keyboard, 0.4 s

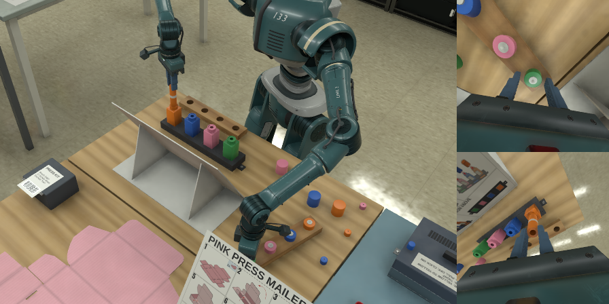R -150 1003 1346, 1 100 0, -48 1 88, 21. L 106 1153 762, 1 100 1, -28 1 -96, 50. Base. Camera 2050, 3 70 71, 100 -4 0

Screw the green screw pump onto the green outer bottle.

R> f55 x21 L> f5 x40
